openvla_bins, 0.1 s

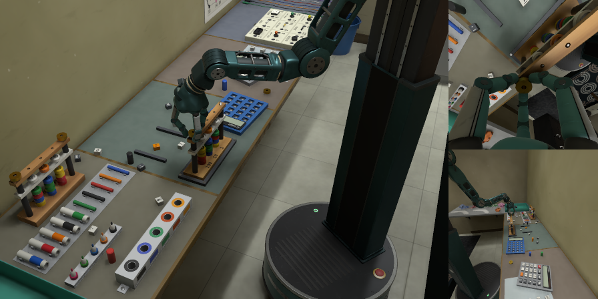R -93 -49 1376, 0 78 62, 99 10 -13, 25, tips 0 -19 152, 18 10 151, -20 11 153. Base. Camera 1008, 0 -77 -63

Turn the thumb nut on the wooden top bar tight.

128 128 128 128 133 130 14 128 132 125 124 125 123 132 125 123 128 128 128
